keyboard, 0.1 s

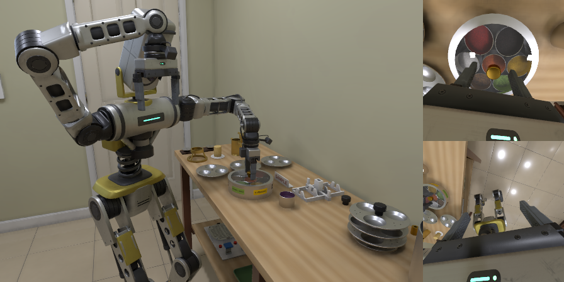R -147 125 810, 0 100 0, -65 0 -76, 110. L 157 480 1148, 0 100 0, 16 0 -99, 70. Base. Camera 557, 0 28 96, 100 2 0

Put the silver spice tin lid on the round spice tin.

L> r5
